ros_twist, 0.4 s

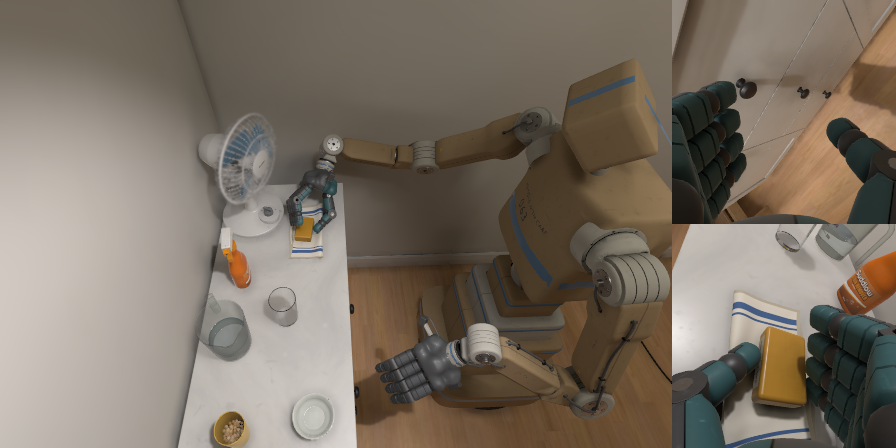R 733 -152 845, 32 82 -48, 89 -8 46, 47, tips 0 -38 180, 43 35 183, 14 35 183, -14 35 183, -43 35 183. L 471 303 734, 61 0 -79, -68 -51 -52, 89, tips 0 59 181, 43 -56 184, 14 -56 184, -14 -56 184, -43 -56 184. Camera 647 611 1809, -1 -61 -79, -100 3 -2

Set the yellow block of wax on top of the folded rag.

right_twist: {linear: {x: 0.001, y: 0.000, z: 0.009}, angular: {x: 0.00, y: 0.00, z: 0.00}}
right_gripper: {position: 0.058}
right_thumb: {thumb_x: 0.000, thumb_y: -0.004, thumb_z: 0.000}
right_index: {index_x: 0.000, index_y: 0.006, index_z: 0.000}
right_middle: {middle_x: 0.000, middle_y: 0.006, middle_z: 0.000}
right_ring: {ring_x: 0.000, ring_y: 0.006, ring_z: 0.000}
right_little: {little_x: 0.000, little_y: 0.006, little_z: 0.000}
left_twist: {linear: {x: 0.000, y: 0.000, z: 0.000}, angular: {x: 0.00, y: 0.00, z: 0.00}}
left_gripper: {position: 0.090}
left_thumb: {thumb_x: 0.000, thumb_y: 0.000, thumb_z: 0.000}
left_index: {index_x: 0.000, index_y: 0.000, index_z: 0.000}
left_middle: {middle_x: 0.000, middle_y: 0.000, middle_z: 0.000}
left_ring: {ring_x: 0.000, ring_y: 0.000, ring_z: 0.000}
left_little: {little_x: 0.000, little_y: 0.000, little_z: 0.000}
